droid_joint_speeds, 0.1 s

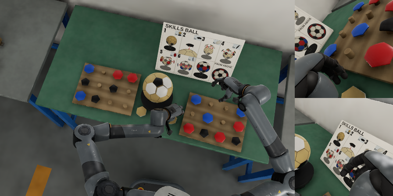R joints 48 71 -32 104 95 -62 24, 614 -199 1051, -16 39 -91, 93 37 0, 40, tips 17 7 124, 27 85 125, 6 44 75, -13 40 67. L joints 58 46 -82 109 37 -46 46, 534 -21 813, 1 0 -100, -71 70 0, 59, tips 17 -8 124, 27 -83 125, 6 -84 125, -13 -40 67. Torso joints 629. Base. Camera 103 66 2334, 32 4 -95, 13 -99 0

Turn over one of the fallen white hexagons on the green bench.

[0.00, 0.00, 0.00, 0.00, 0.00, 0.00, 0.00, 0.58, 0.000, 0.000, 0.000, 0.000, 0.000, 0.000, 0.000, 0.000, 0.000, 0.000, 0.000, 0.000, -0.03, -0.03, -0.01, -0.04, -0.05, 0.02, 0.01, 0.38, 0.000, 0.000, 0.000, 0.000, 0.000, 0.000, 0.000, 0.000, 0.000, 0.000, 0.000, 0.000, 0.000, 0.000, 0.000, 0.00]
